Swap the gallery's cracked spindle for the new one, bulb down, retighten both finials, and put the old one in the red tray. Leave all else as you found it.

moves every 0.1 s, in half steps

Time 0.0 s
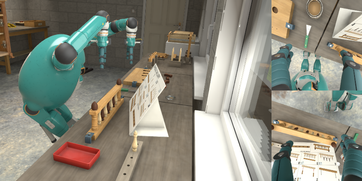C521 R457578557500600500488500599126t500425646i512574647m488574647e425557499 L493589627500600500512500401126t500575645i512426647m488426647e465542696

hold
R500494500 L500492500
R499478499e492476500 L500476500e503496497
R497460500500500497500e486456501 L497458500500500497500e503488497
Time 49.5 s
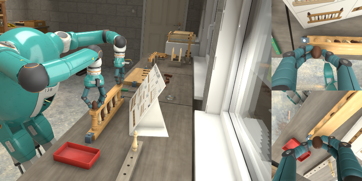C521 R457611492500600500576500565020t500481645i512519646m488518646e419563428 L479613584500600500487500401020t500520645i512482646m488482646e451556654

R502496502500380502500 L502496502500382500500
R502496502500380502500 L502496502500382500500
R500496502500382500500 L502496502500382500500e500492500
R500496502500382500500 L502496502500380500500
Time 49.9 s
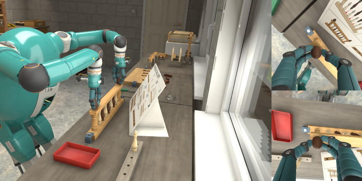C521 R457611492500600500509500600020t500481645i512519646m488517646e419563428 L479613584500600500560500420020t500520645i512482646m488482646e451556654

R500496502500380500500 L500496502500380498500
R500496502500380500500e500496500 L500496502500382498500
R500496502500382500500 L500496502498382500500
R500496504500382500500 L500496502498380500500
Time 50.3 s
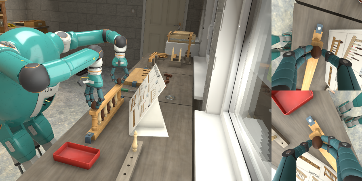C521 R458611492500600500420500560020t500481645i512519646m488517646e420563429 L479612584500600500600500508020t500519645i512482646m488482646e451555654

R500496504500382500500 L498496502500382500500e498490502
R500500502500382502500 L498500502500382500500
R500498502500382502500 L498500502500382500500
R498498502500382500500e498496498 L498500502498382500500
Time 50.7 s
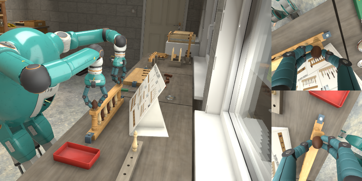C521 R458610493500600500403499476020t500481645i512519646m488517646e420564429 L479612584500600500557500582020t500519645i512482646m488482646e450554654

R498500500500390500500 L498500500498390500500
R500500500500430500500 L498500500500430500500
hold
R500500500500496500500
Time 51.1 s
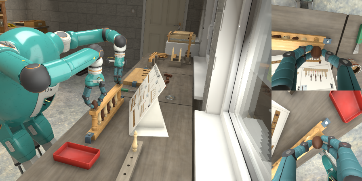C521 R458611493500600500421500439020t500481645i512519646m488517646e420563429 L479612585500600500518500598020t500519645i512482646m488482646e450553654

hold
hold
R500486500 L500486500
R502474496500502500500 L502474504500502500500
R509468483500510500500 L505468520500514500500
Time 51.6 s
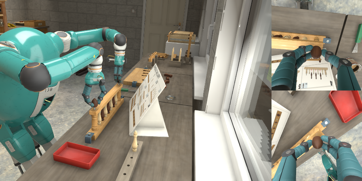C521 R458609493500600500421500438020t500481645i512519646m488517646e420562429 L479610584500600500519500598020t500519645i512482646m488482646e450552655

R517472465500522500500 L511472541500534500500
R534484437500538500500 L521482571500558500500
R546496414500552500500 L527494594500578500500
R549508404500558498500 L530502602502586500500
